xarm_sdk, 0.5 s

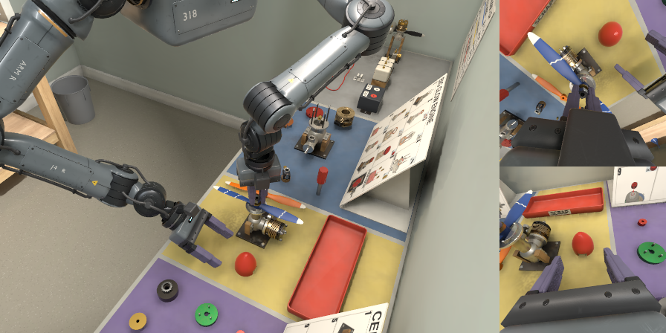R 351 -216 56, 70 42 -58, 51 -86 0, 76. L 336 -87 133, -1 0 -100, -50 -86 0, 16. Base. Camera 759 -510 838, -52 48 -71, 67 74 2
right.set_servo_cartesian([350.8, -216.3, 55.9, -179.6, -54.3, 30.5])
right.set_gripper_position(684)
left.set_servo_cartesian([335.8, -86.7, 132.6, 179.9, 0.3, -30.2])
left.set_gripper_position(145)
base.move(0.0, 0.0, 0.0)

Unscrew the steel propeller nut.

right.set_servo_cartesian([351.2, -216.4, 56.0, -179.8, -54.3, 30.6])
left.set_servo_cartesian([336.7, -87.1, 132.6, 179.9, 0.3, -30.2])
left.set_gripper_position(281)
base.move(0.1, -0.2, 0.0)
